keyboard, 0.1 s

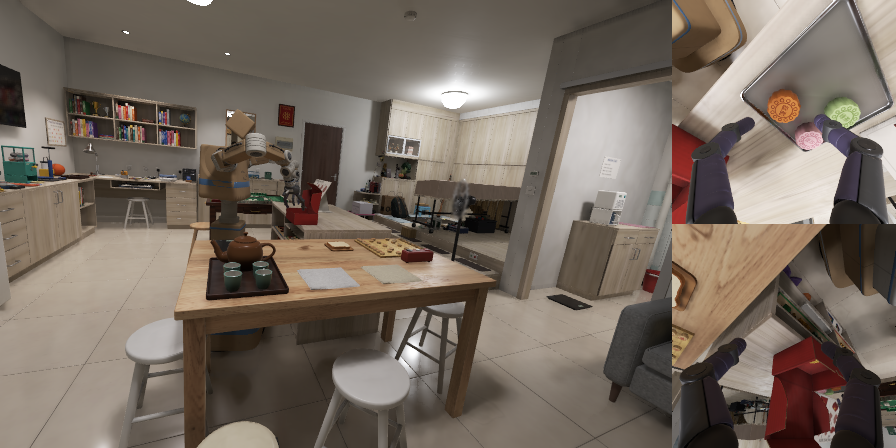R -218 244 1631, 17 90 39, -92 0 40, 89, tips 0 -53 146, 0 53 147. L -294 307 2255, 14 99 -4, 27 0 96, 70, tips 0 44 146, 0 -43 146. Base. Camera 386, 2 19 98, 100 -9 0

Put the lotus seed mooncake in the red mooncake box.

L> d1 f7
